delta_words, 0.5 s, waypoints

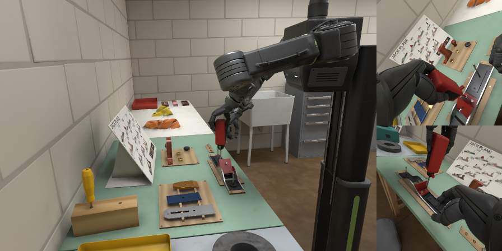R 209 387 1162, 15 94 -30, -89 0 -45, 16, tips 12 26 104, 20 54 105, 6 53 105, -8 34 55, -18 33 50. L 129 303 1032, 2 100 1, 95 -1 -32, 36, tips 10 -14 104, 18 -63 105, 4 -63 105, -9 -61 103, -24 -58 92. Base. Camera 1357, -1 27 96, 100 3 0

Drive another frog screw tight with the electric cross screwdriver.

R up 1 tipaway 0 close 1t500501500m500499500l500500500 L right 11 up 19 away 1 cw 9 close 15t507456480i499525492m500514495r499508498l500500500 B500500500
